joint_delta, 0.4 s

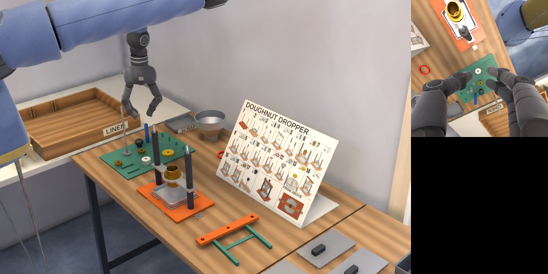R joints 99 20 -111 112 -70 4 37, 637 4 263, -5 1 -100, -81 59 4, 28, tips 0 -26 177, 15 24 178, -15 25 178. Torso joints 886. Base. Camera -269 -1366 1036, 58 66 -48, 74 -67 -3

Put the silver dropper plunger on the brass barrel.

R490392506407507533521502t500498501i500502500m500501500 T505 B500500500
